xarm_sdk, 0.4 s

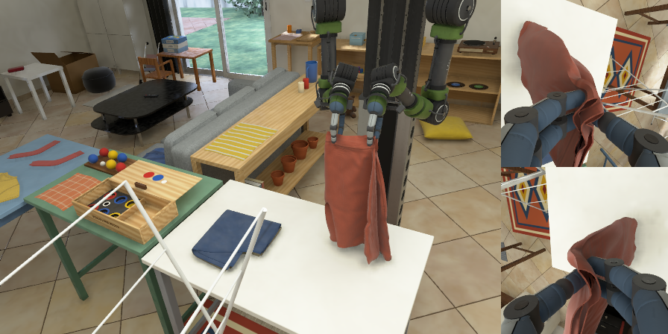R 516 -11 1239, 44 8 -90, -89 -14 -44, 0, tips 0 -5 145, 12 10 148, -12 11 148. L 516 111 1254, 50 4 -87, 86 8 50, 0, tips 0 8 145, 12 -8 147, -12 -6 148. Base. Camera 1606 420 1852, -69 -50 -52, -54 84 -9
right.set_servo_cartesian([516.0, -11.1, 1239.3, -153.7, 0.4, -80.7])
right.set_gripper_position(0)
right.move_thumb(0.0, -5.4, 145.4)
right.move_index(11.5, 10.0, 147.9)
right.move_middle(-11.5, 10.6, 147.5)
left.set_servo_cartesian([516.5, 111.4, 1253.6, 150.1, 0.2, 95.3])
left.set_gripper_position(0)
left.move_thumb(0.0, 7.6, 145.0)
left.move_index(11.5, -7.6, 146.9)
left.move_middle(-11.5, -6.4, 147.5)
base.move(0.0, 0.0, 0.0)

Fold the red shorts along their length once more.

right.set_servo_cartesian([515.8, -11.4, 1239.6, -153.7, 0.3, -80.7])
right.move_thumb(0.0, 25.8, 124.8)
right.move_index(11.5, -17.0, 133.3)
right.move_middle(-11.5, -15.4, 133.7)
left.set_servo_cartesian([516.2, 111.7, 1254.4, 150.0, 0.2, 95.4])
left.move_thumb(0.0, -22.0, 125.9)
left.move_index(11.5, 16.8, 133.5)
left.move_middle(-11.5, 20.0, 132.4)
base.move(0.1, 0.0, 0.0)
